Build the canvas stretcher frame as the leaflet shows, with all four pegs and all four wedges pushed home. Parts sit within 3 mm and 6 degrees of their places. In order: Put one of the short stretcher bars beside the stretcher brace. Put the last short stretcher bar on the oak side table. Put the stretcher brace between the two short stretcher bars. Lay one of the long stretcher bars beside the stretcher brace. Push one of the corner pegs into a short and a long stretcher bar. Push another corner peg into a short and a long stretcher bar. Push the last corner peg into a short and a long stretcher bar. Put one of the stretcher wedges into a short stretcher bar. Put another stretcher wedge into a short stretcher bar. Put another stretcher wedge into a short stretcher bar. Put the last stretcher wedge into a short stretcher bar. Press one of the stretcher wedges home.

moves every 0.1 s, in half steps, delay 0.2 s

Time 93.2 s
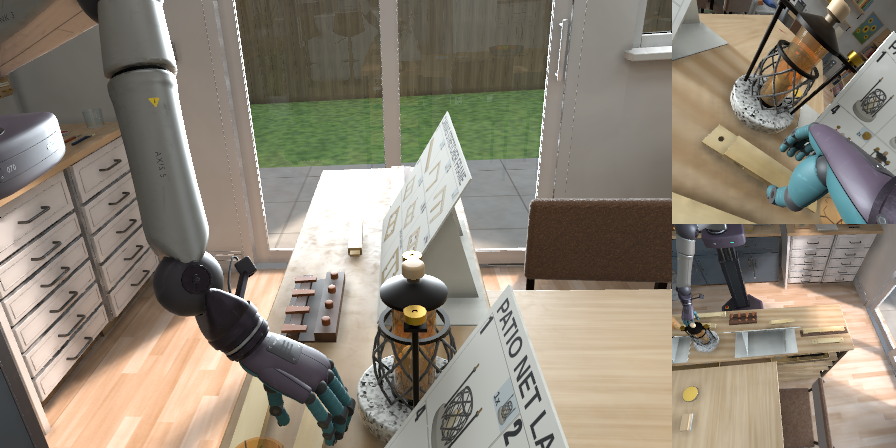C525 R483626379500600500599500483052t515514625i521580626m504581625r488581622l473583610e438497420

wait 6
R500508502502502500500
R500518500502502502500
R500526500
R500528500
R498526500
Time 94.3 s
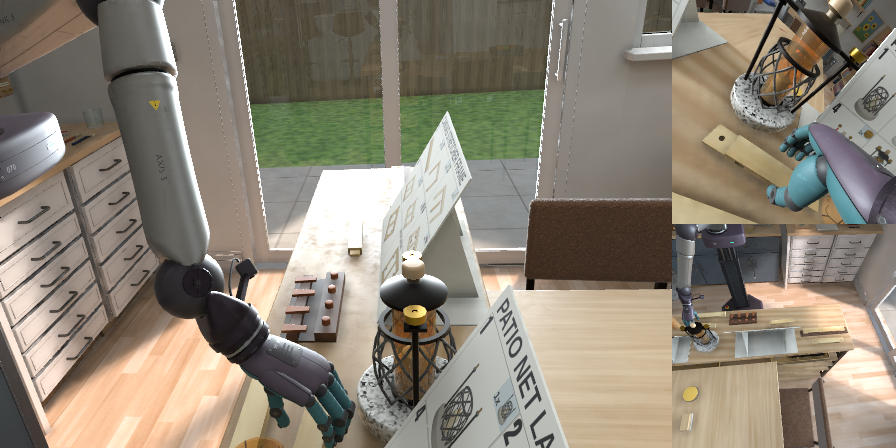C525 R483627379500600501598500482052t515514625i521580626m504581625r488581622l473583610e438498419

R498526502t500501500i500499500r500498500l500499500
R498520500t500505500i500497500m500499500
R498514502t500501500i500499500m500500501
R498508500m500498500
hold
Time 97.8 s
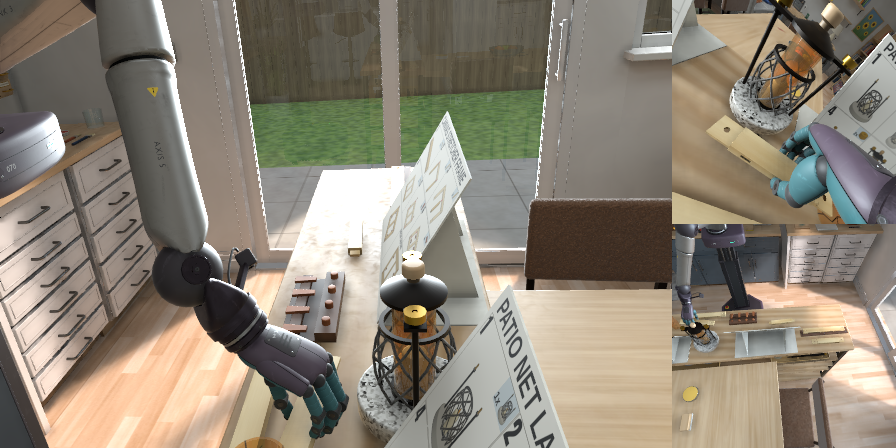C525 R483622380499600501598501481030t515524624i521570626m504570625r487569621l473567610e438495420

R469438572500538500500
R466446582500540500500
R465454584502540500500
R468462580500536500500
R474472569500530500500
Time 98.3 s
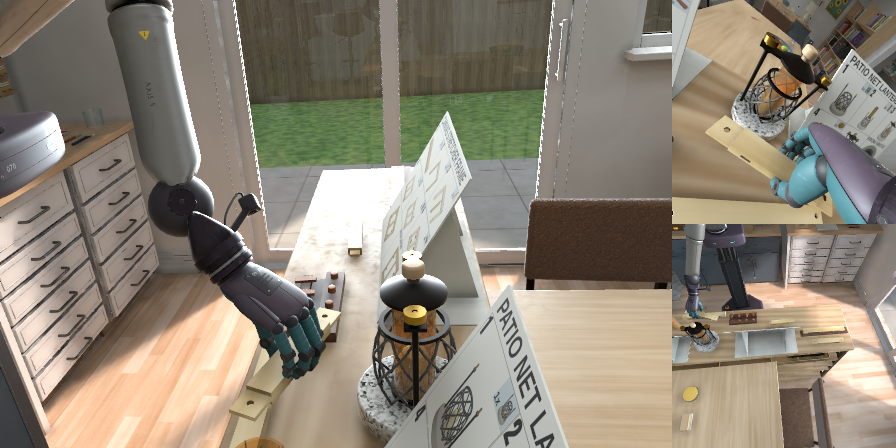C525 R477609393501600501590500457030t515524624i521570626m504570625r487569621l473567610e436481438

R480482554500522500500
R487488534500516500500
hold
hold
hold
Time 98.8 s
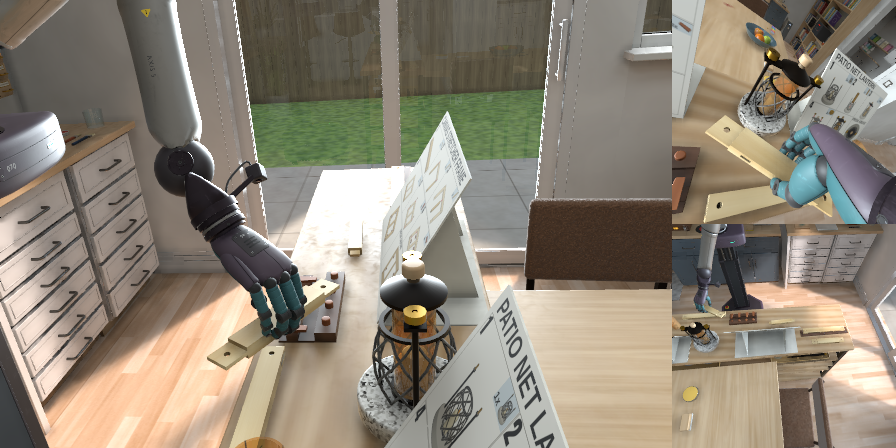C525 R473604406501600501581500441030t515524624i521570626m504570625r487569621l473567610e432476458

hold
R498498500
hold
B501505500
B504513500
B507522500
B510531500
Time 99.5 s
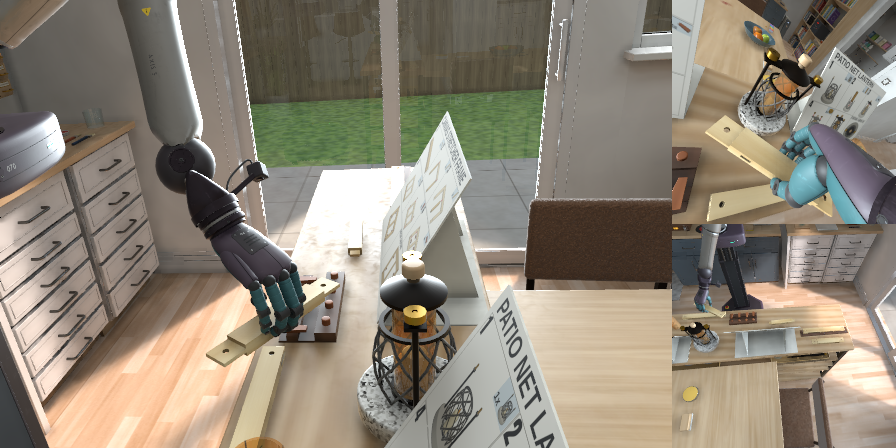C525 R473604406501600501580500440030t515524624i521570626m504570625r487569621l473567610e432476460

Rt501526492m501492497r501497499 B512540500
B514548500
B516554500
B517559500
B519564499
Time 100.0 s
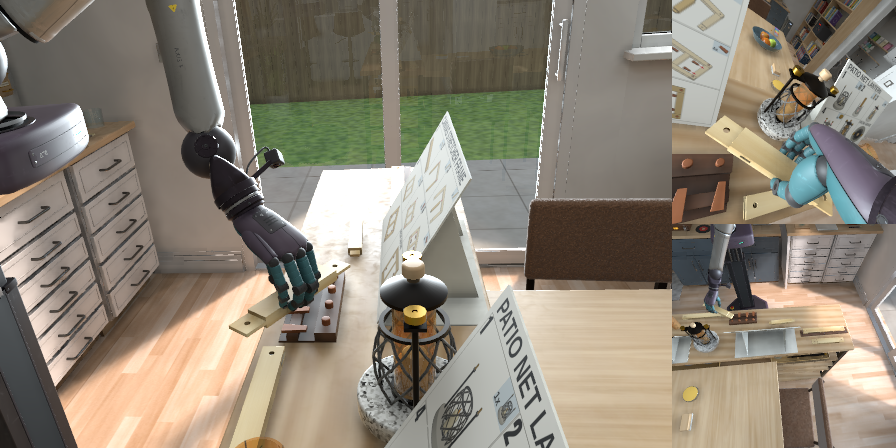C525 R478604424501600501580500440030t515524624i521570626m504570625r488570621l473567610e437476477

B520567499
B520568500
B520568500
B520568500
B520566500
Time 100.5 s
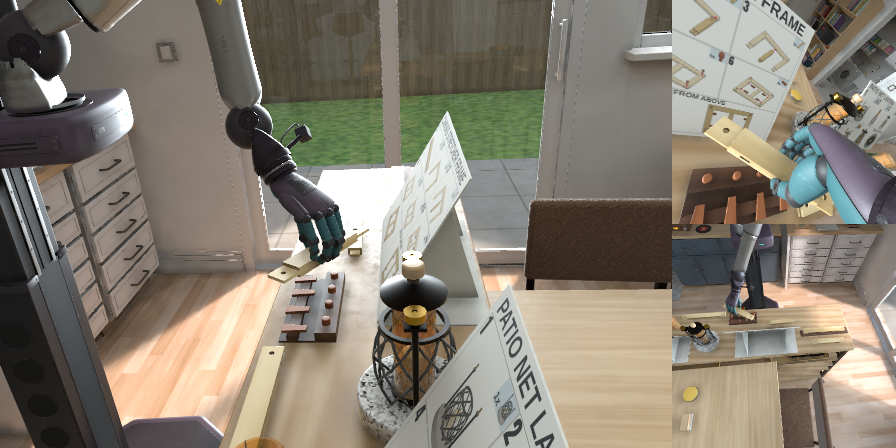C525 R488604457501600501580500440030t515524624i521569626m504570625r488570621l473567610e447476511

B518562500
B517557500
B515551500
B513544500
B511536500
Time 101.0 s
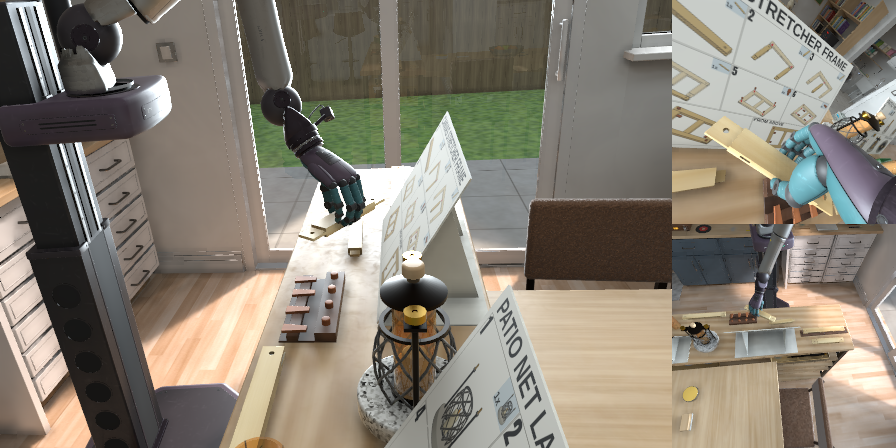C525 R498604491501600501580500440030t515524624i521569626m504570625r488570621l473567610e456476544

B509527500
B506518500
B502509500
hold
hold
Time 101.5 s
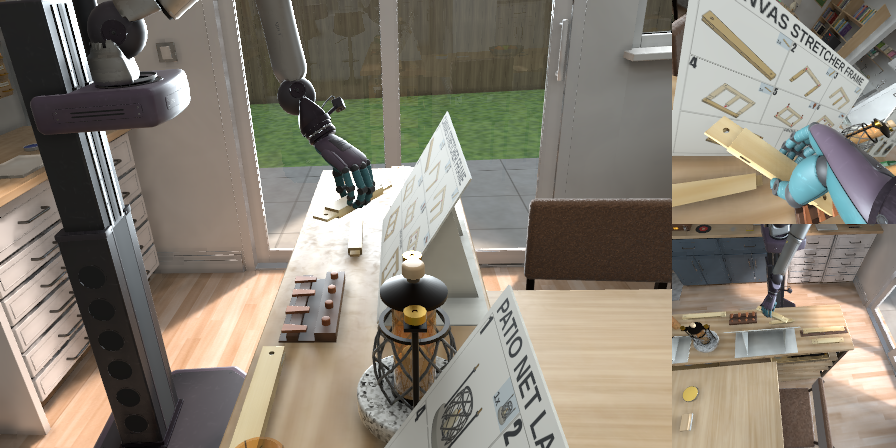C525 R503604509501600501580500440030t515524624i521569626m504570625r488570621l473567610e462476561

hold
hold
hold
hold
hold
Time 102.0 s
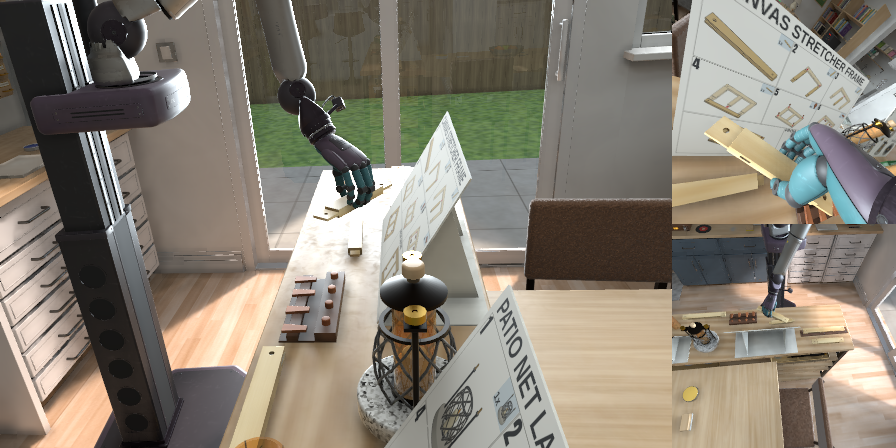C525 R503604509501600501580500440030t515524624i521569626m504570625r488570621l473567610e462476562

R493496517500506500500
R488492539500514500500
R481488572500526498500
R478488598500536498500
R475492616500542498500
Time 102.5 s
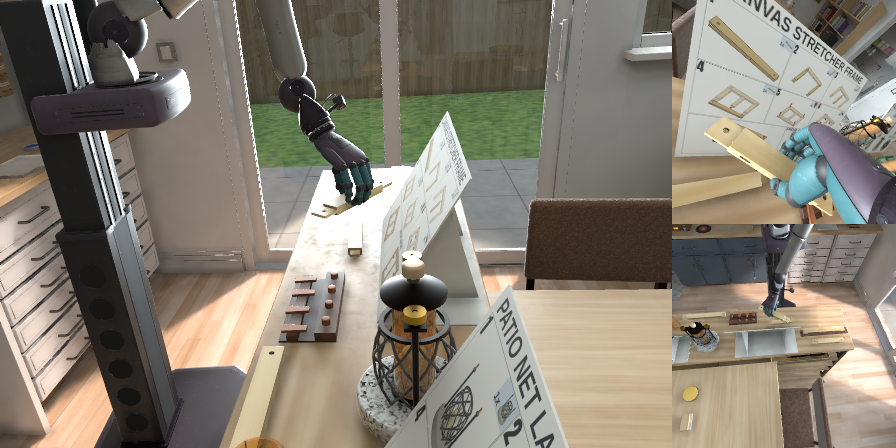C525 R502604512501600501577500437030t515524624i521569626m504570625r488570621l473567610e461476566

R476498624500546500500t502526492m500492497r500498500
R478504624500548500500
R480510620500548498500
R481518616500548498500e405572622
R484526611500548498500e415576599
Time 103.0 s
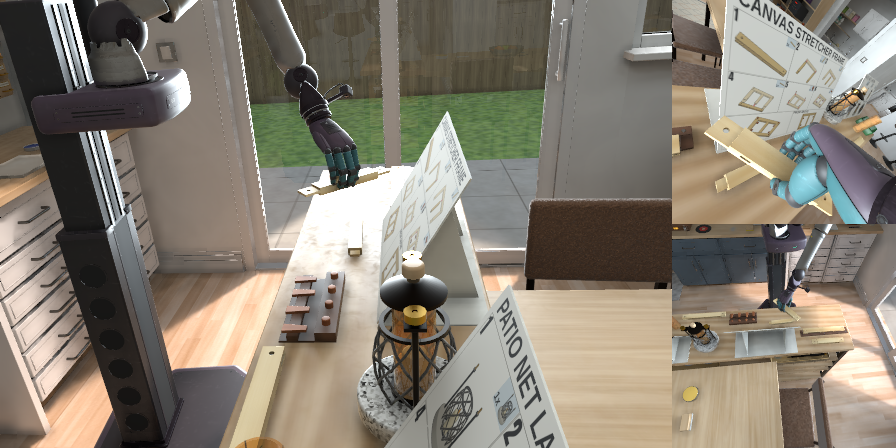C525 R498603536502600500554499416030t515524624i521569626m504570625r488570622l473567610e447481597

R487536605500548500500e428580578
R487544599500548500500
R487560591500548500500
R487572577500546500500
R490588557500542500500
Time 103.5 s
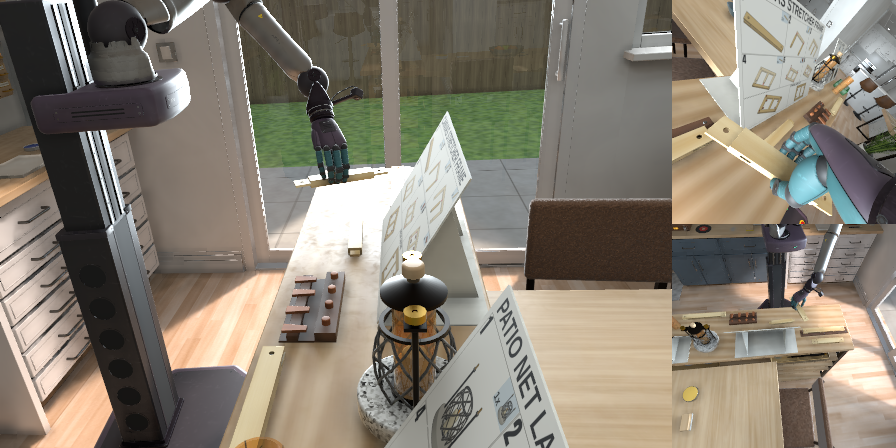C525 R495610559503600500522499402030t515524624i521569626m504570625r488570622l473567610e429497619

R492594539500534500500
R495586521502522500500
R496568512
R497540504
hold
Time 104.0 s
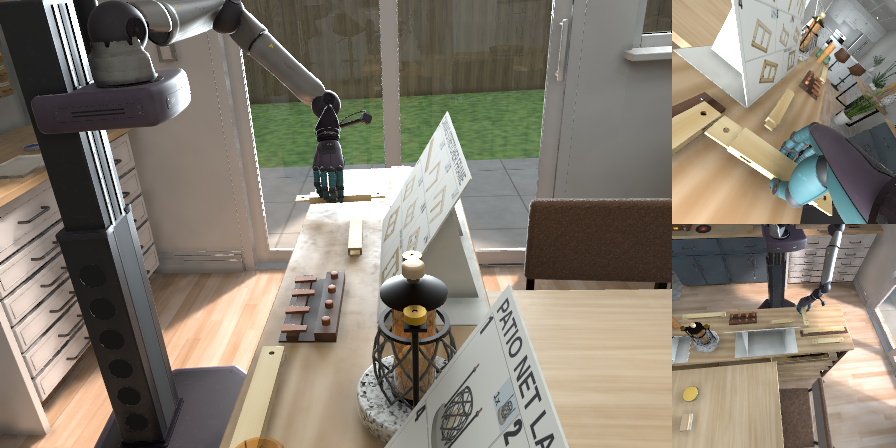C525 R494628570503600498496498400030t515524624i521569626m504570625r488570622l473567610e428516622

hold
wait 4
R499498496
hold
hold
hold
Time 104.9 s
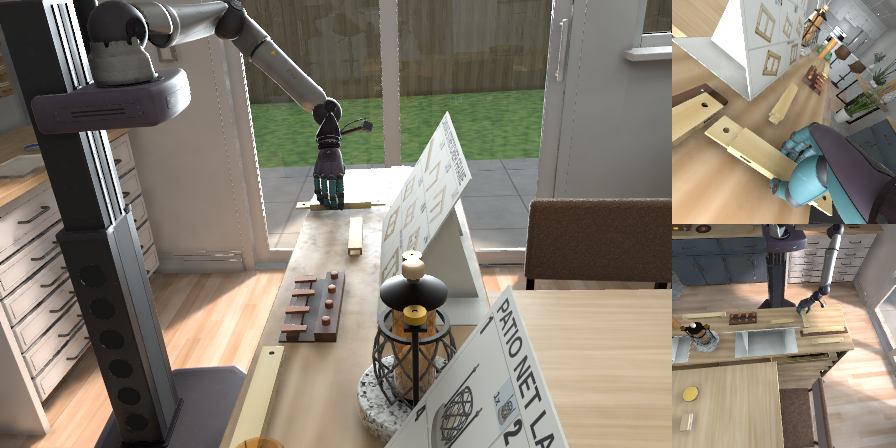C525 R494632570503600499496499400030t515524624i521569626m504570625r488570622l473567610e430520621

hold
R498498498
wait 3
Rt502526492i500484495r500497499
R499500494498502500500
R501504490498504500500
R502506488
R504506486500506500500
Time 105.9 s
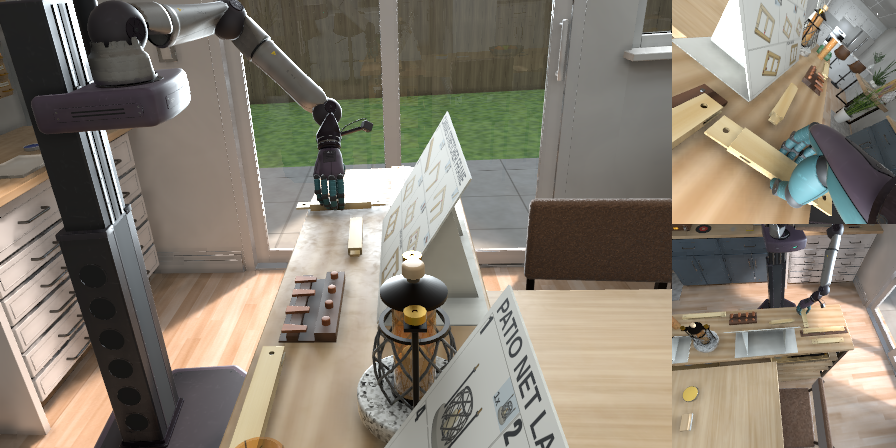C525 R494632570503600499495499400030t515524624i521569625m504569625r487569621l473567610e430520621

R502506486500506500500
R506506489
R509504493
R510502497
R508500497
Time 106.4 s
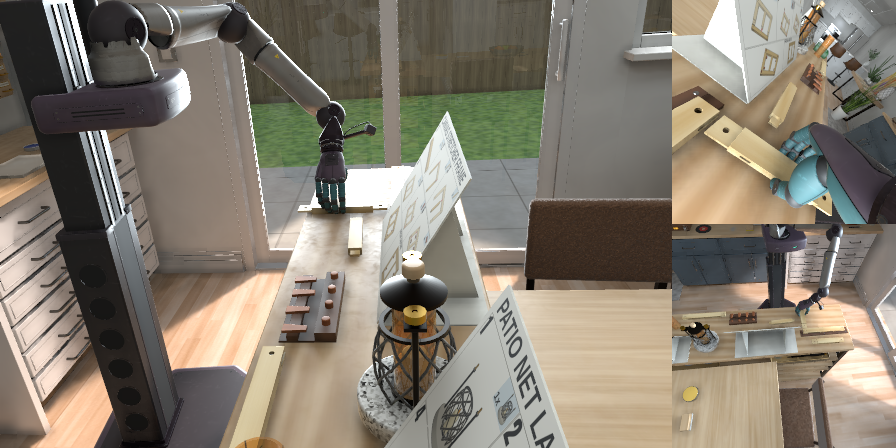C525 R495633567503600498492498400030t515524624i521569625m504569625r487569621l473567610e432522619

R508500497
R508500497
R508500499
R506498501
R504498503
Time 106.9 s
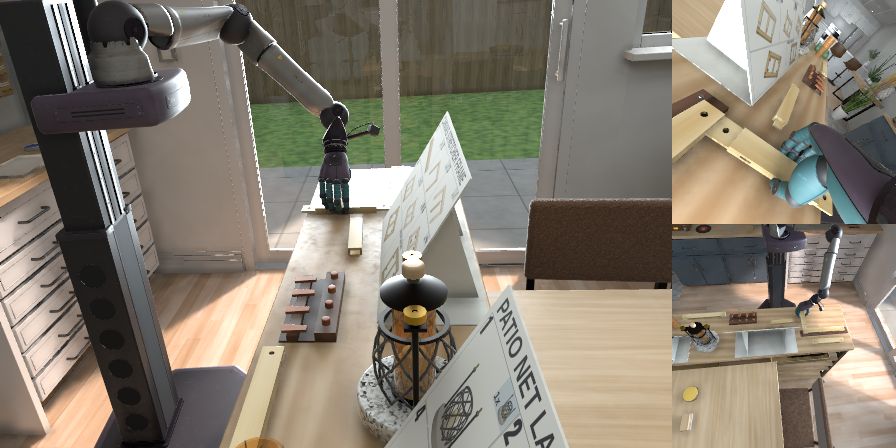C525 R497634567503600498492498400030t515524624i521569625m504569625r487569621l473567610e433523618

R504498503
R506498501
R510498499
R513498496
R513498494
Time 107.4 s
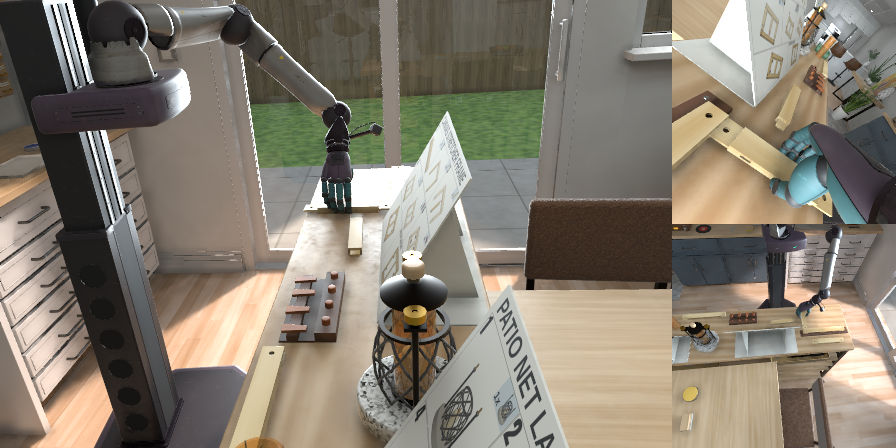C525 R499634568503600498492498400030t515524624i521569625m504569625r487569621l473567610e434523618

R513498494
R513500496
R513500496
R511498496
R513498496
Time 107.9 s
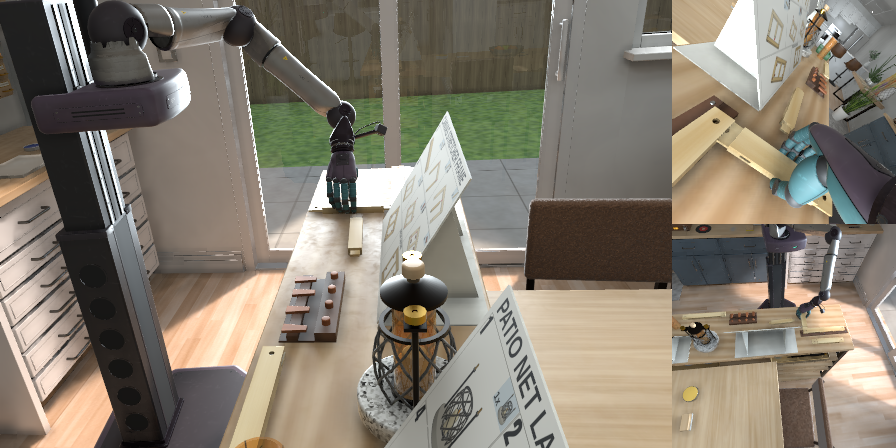C525 R502634567503600498492498400030t515524624i521569625m504569625r487569621l473567610e436524617

R513498496
R513500496
R513498496
R512500498
R510498497
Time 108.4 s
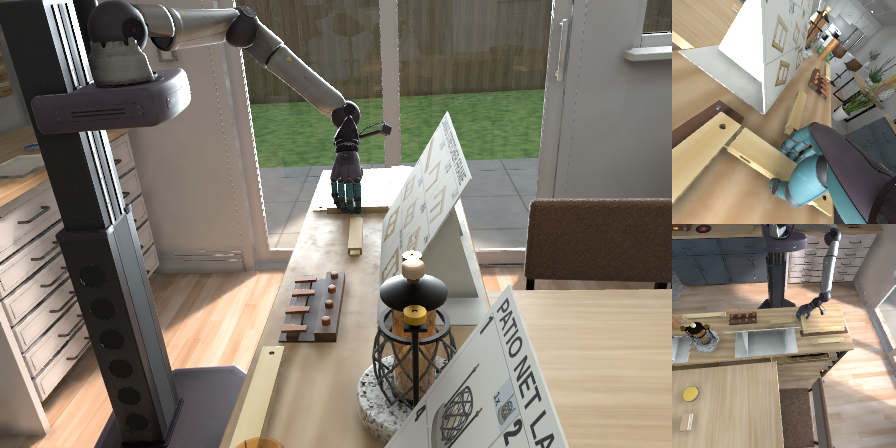C525 R505634567502600498492498400030t515524624i521569625m504569625r487569621l473567610e438525615

hold
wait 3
Rt501514497i500492498m500496498r500499500
R500496498t501500500i500500501m500499500r500499500
Rt500498500i500502500m500502500r500502500l500502500
Rt500496500i500504500m500504500r500504500l500505500
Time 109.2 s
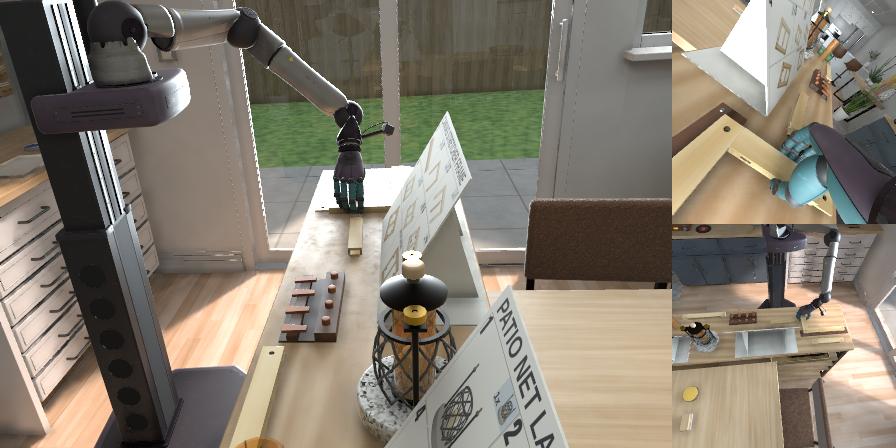C525 R506634567502600498492498400031t514523624i521569625m504570624r487570621l473567610e439525614

Rt500490500i500510499m500511500r500511500l500515500
Rt501490500i500510500l500514500
Rt501494500i500506500m500506501l500510499
hold
R498496498t500501500
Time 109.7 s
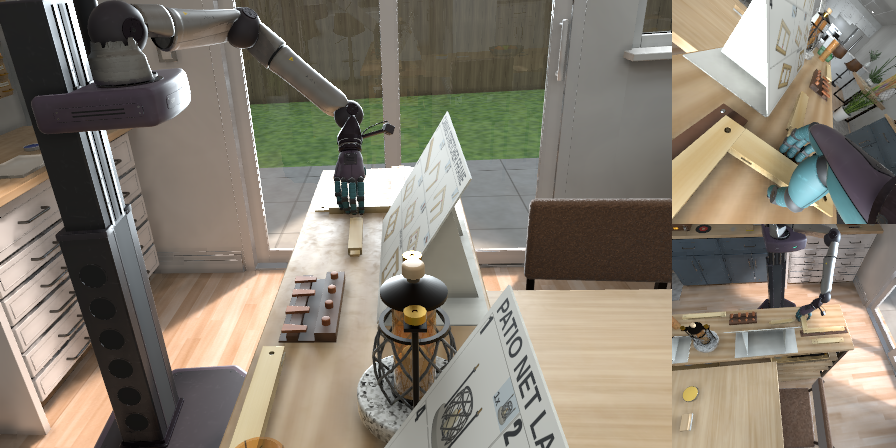C525 R506633567503600498492498400052t515513624i521580625m504580625r487580622l472581610e439525614

R498494498
R498488498
R498480498
R498472498
R498464498
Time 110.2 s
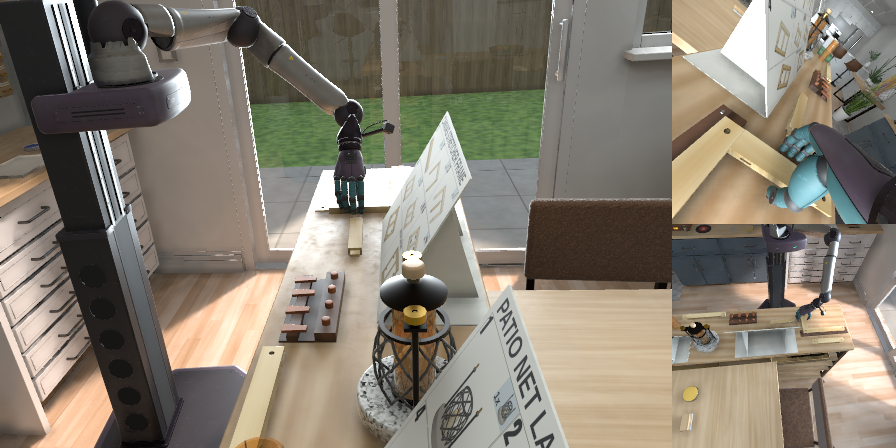C525 R506632567503600498492498400053t515513624i521580626m504581626r487581621l472583609e439525614

R500454500500498500500
R504444503500492500500
R511444508500482500500
R518448513500472500500
R530458518500462500500
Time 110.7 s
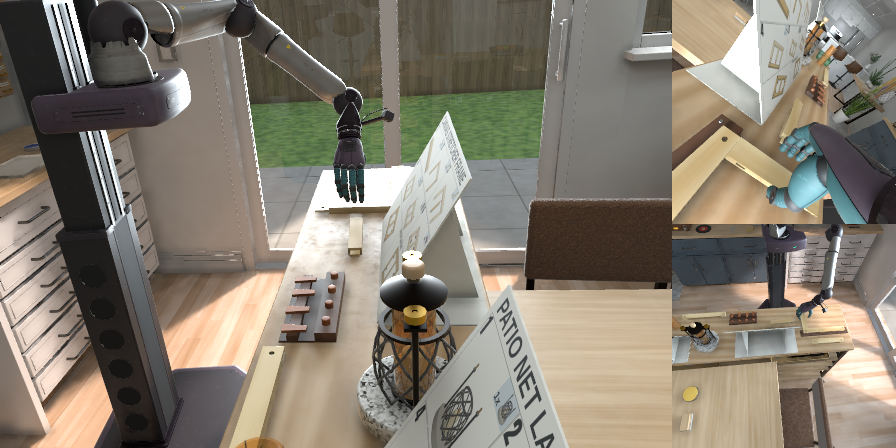C525 R507624567503600498494498400052t515513624i521580626m504581626r487581621l472583609e438518616

R537466524500456500500
R546474531500454500500
R550480534500452502500
R553484536500452502500
R555486536500452500500
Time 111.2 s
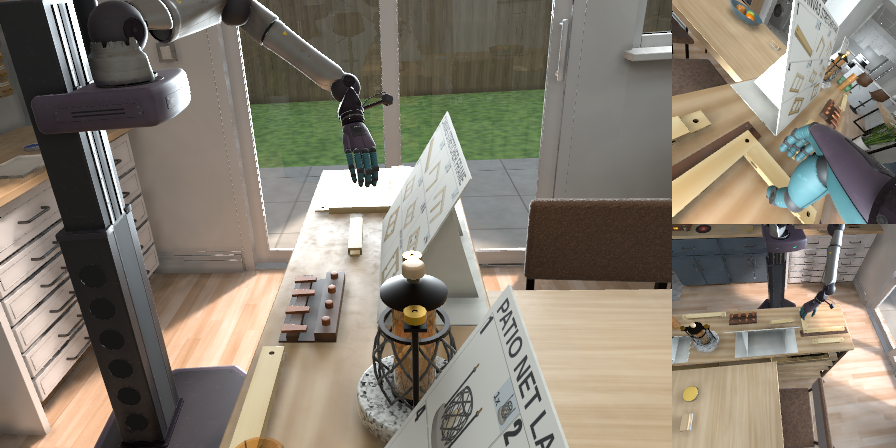C525 R514616572503600499522498403052t515513624i521580626m504581626r487581621l472583609e436511617

R555490538500454500500
R555492538500454500500
R557492539500452500500
R559492537500452500500
R559494539502452500500
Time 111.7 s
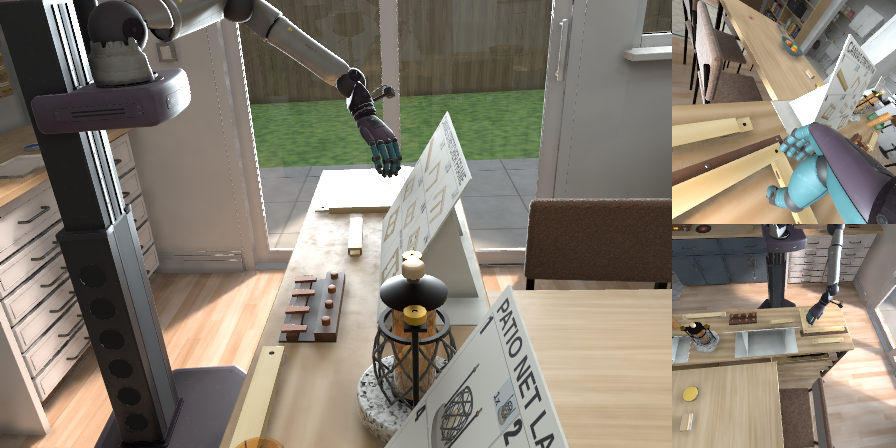C525 R526614580501600499554499416052t515513624i521580626m504581626r487581621l472583609e438509615

R561496537502454500500
R561498537502454500500
R561500537500452500500
R559504537500452500500
R560508535500452500500
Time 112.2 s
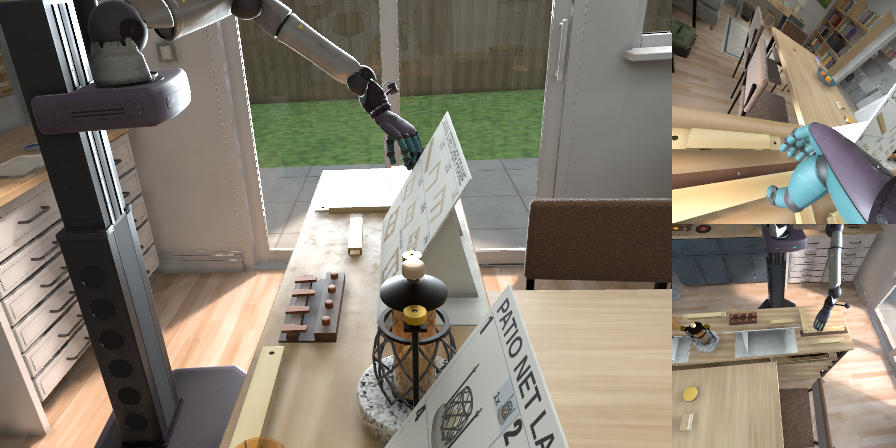C525 R539614588501600500579500439052t515513624i521580626m504581626r487581621l472583609e444508610

R558514533500452500500
R556520530500452500500
R551526526500456500500
R543534521500460498500
R530540515502468498500
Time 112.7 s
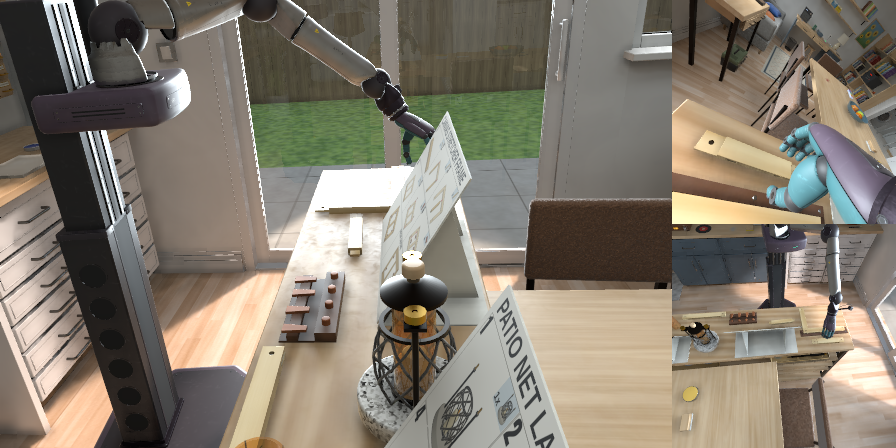C525 R552617596500600499595500470052t515513624i521580626m504581626r487581621l472583609e454509600

R521544509502478498500
R510538503
hold
hold
R498500498
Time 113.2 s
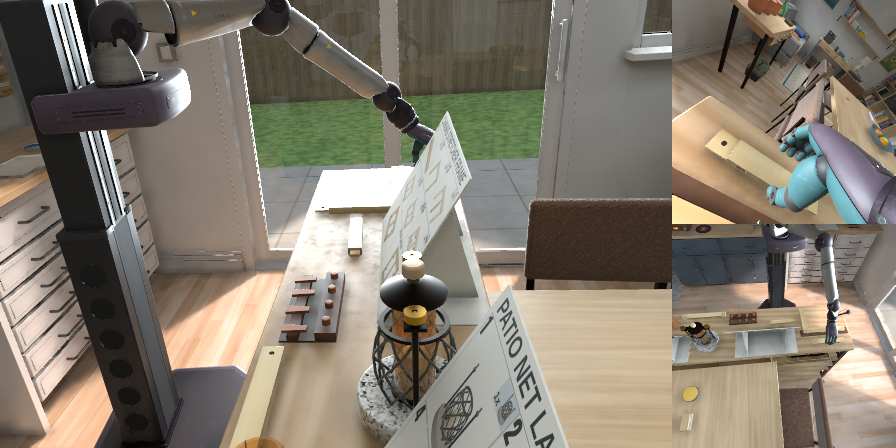C525 R558625599500600500599500488052t515513624i521580626m504581626r487581621l472583609e461517591

hold
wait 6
R496506499
R494514501500500502500
R494522501
R496526499
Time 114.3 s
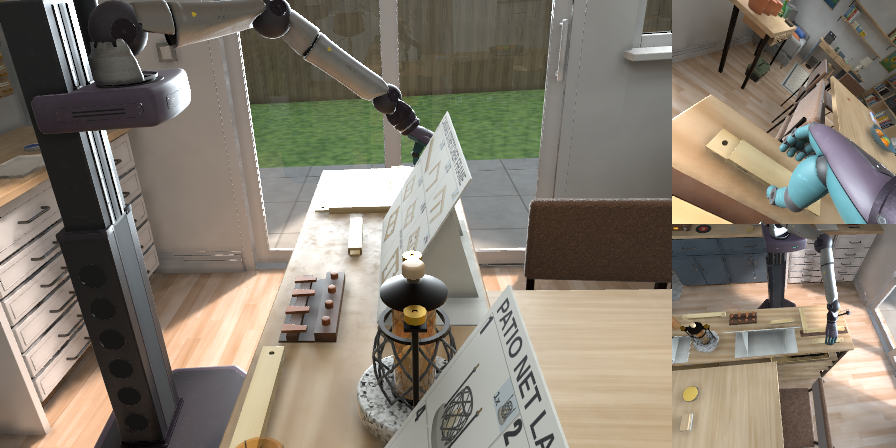C525 R558626599500600500599500488052t515513624i521580626m504581626r487581621l472583609e461518590

R498526498
R498524498t500501500m500499500r500499500l500498500
R498518498t500506500i500497500m500498500
R496514497t500501500i500499500m500499500
Ri500499500m500499500
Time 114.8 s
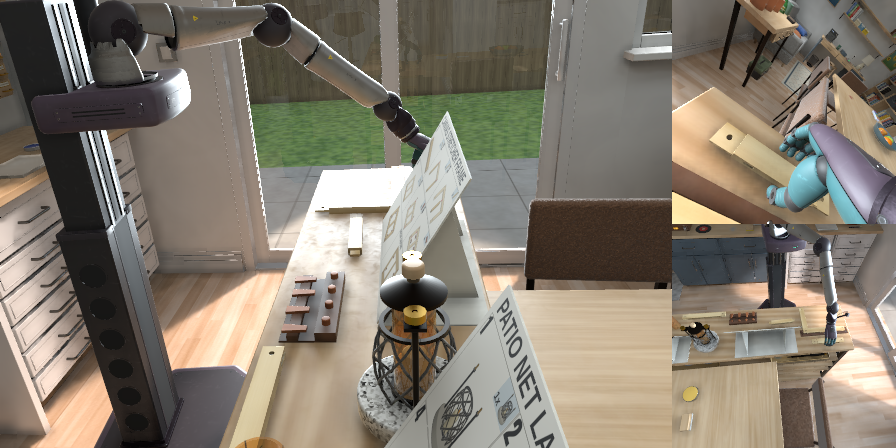C525 R557631599499600500599501488052t515513624i521580626m504580626r487581621l472583609e461524590

hold
Rt500499500
Rt500506500i500494500m500494500r500494500l500493500
Rt500512500i500488500m500488500r500488500l500487500
Ri500488500m500488500r500488500l500488500
Rt500502500i500498500m500499500r500493500l500495500
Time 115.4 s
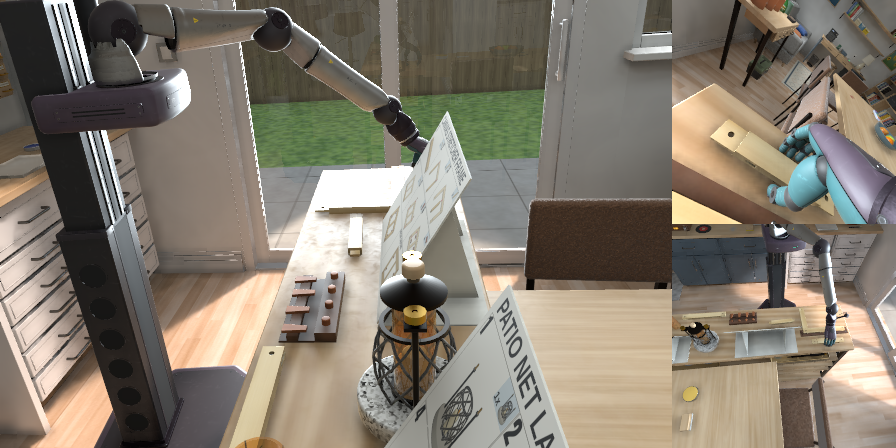C525 R557633599499600500599501488047t515516624i521578626m504578626r487579622l472580609e461526589

Rt501510497i499496498m500499498r500499500l500499500
Rt502522494i499492497m500497498r500498499
Rt502528491i499487496m500494497r501496499
Rt502525492
Rt501526492i500483496m501491498l500498500
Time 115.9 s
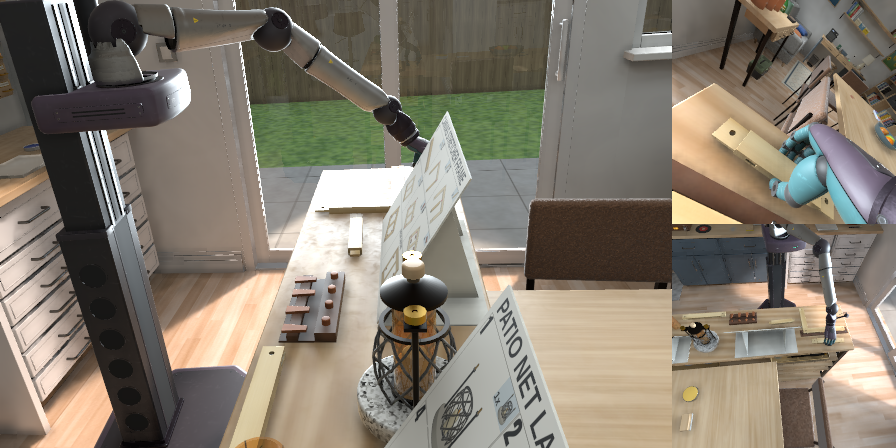C525 R557633599499600500599501488032t516524624i521571625m504570625r487570622l472569609e461526589

R498496498r500496499
R498494498
R498490498i500484496
R498486498
R498480500
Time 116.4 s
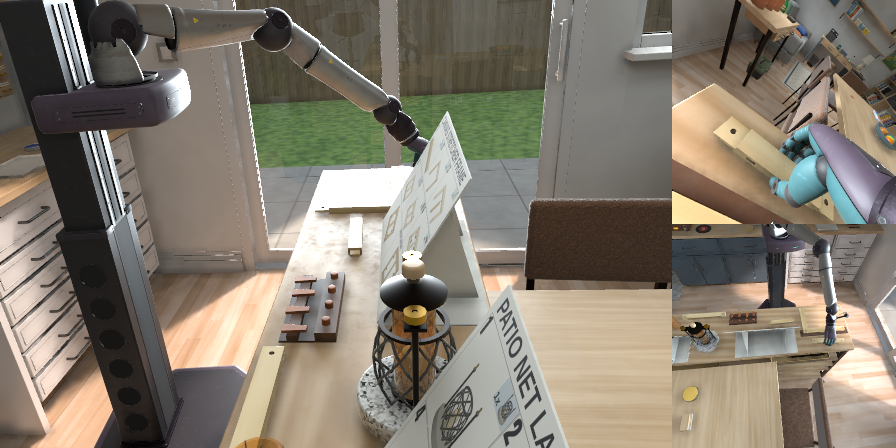C525 R557633599499600500599501488030t516524624i521570625m504570625r487569622l472567609e461525589

R498474500
R498466500
R496466497
R498472498
hold
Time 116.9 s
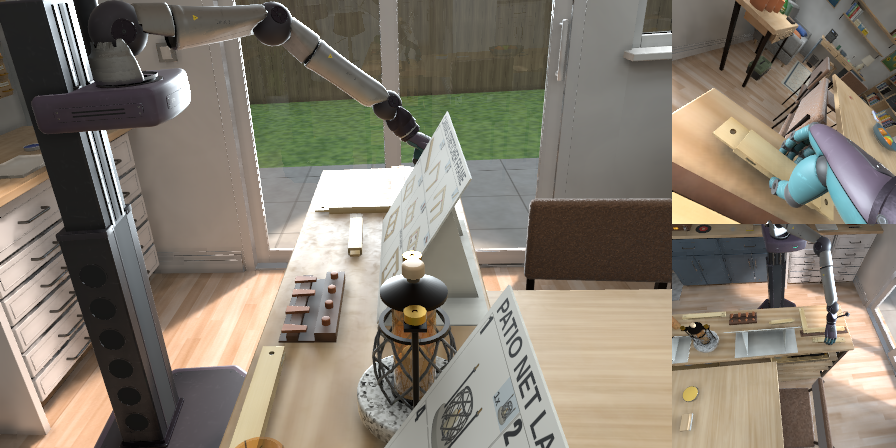C525 R557630599499600500599501488030t516524624i521570625m504569625r487569622l472567609e461522590

hold
Rt499526492
hold
hold
R494478499500498500500
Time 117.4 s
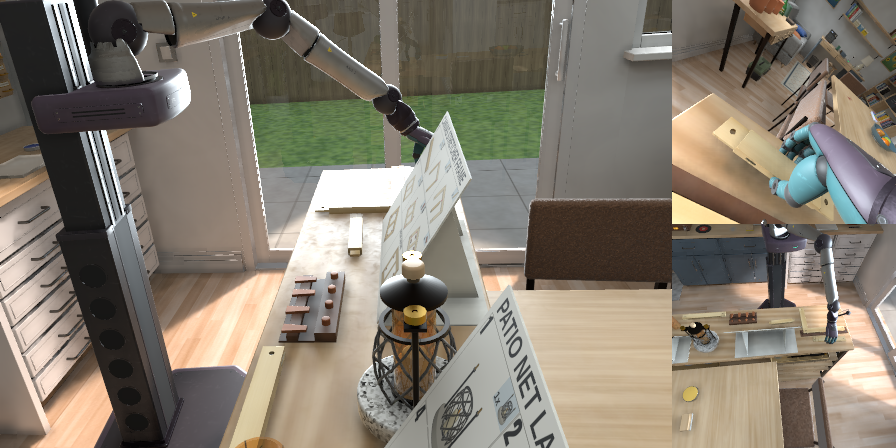C525 R557626599499600500599501488030t516524624i521570625m504569625r487569622l472567609e461519590

R492462501500494500500
R485450506500484498500
R476454511500474500500
R465462517500464500500
R456468524500458500500
